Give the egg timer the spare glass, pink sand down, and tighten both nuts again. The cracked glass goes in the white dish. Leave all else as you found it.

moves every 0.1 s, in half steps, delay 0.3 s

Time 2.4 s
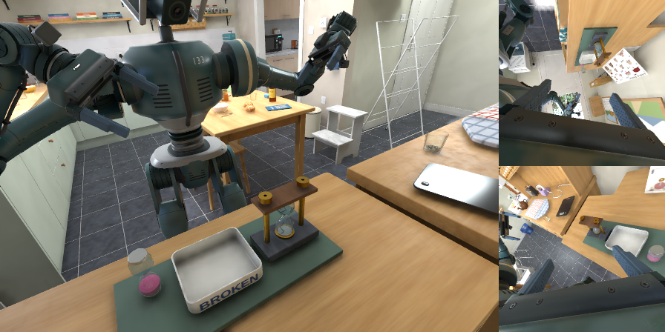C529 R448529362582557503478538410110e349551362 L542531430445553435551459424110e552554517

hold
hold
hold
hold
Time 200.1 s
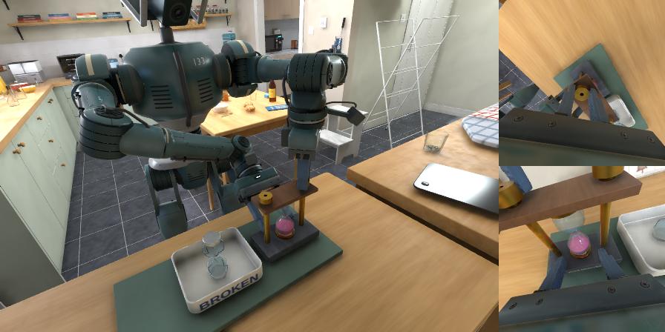C529 R510598355541555427413501451061e428539360 L522572356500600499467499406025e552528425

hold
R500508502504500500500 L500502498500510500500
R500514502 L500502498500518500500
R500516502504500502500 L500502498500516500500
hold
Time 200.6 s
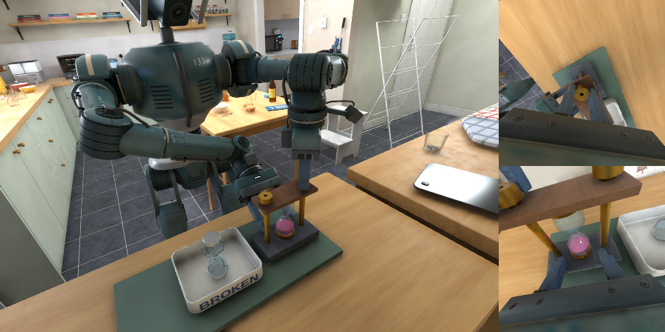C529 R510598355541555427413501451061e427539360 L522572356500600500479500402025e552528425

hold
hold
hold
L500502498500508500500
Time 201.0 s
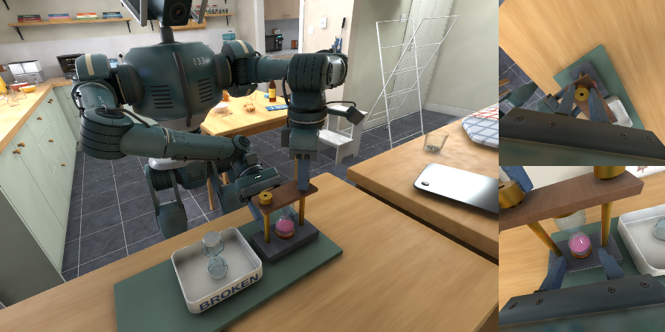C529 R510598355541555427413501451061e428539360 L522572356500600500471500404025e552528425

L500502498500512500500
L500502498500510500500
hold
hold
hold
